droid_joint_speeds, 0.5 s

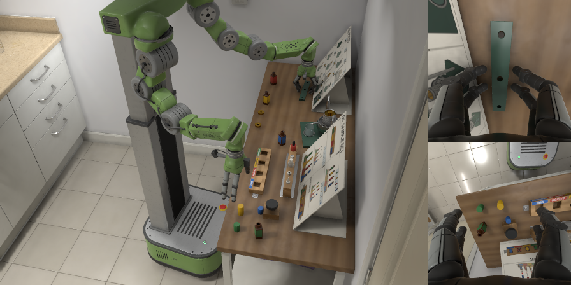R joints 20 -29 72 71 116 152 6, 413 -319 172, 0 0 -100, 0 100 0, 126, tips 18 -74 147, 18 74 147, -18 74 147, -18 -74 147. L joints 45 33 12 38 150 100 108, 457 578 15, 0 0 -100, -100 -6 0, 44, tips 18 30 147, 18 -30 147, -18 -30 146, -18 30 147. Torso joints 809. Base. Camera 835 -1353 1350, -33 68 -66, 92 39 -6

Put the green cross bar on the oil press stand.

[0.00, 0.00, 0.00, 0.00, 0.00, 0.00, 0.00, 0.00, 0.000, 0.000, 0.000, 0.000, 0.000, 0.000, 0.000, 0.000, 0.000, 0.000, 0.000, 0.000, 0.00, 0.00, 0.00, 0.00, 0.00, 0.00, -0.01, 0.80, 0.000, -0.018, 0.000, 0.000, 0.017, 0.000, 0.000, 0.013, 0.000, 0.000, -0.015, 0.000, 0.000, 0.000, 0.000, 0.000]
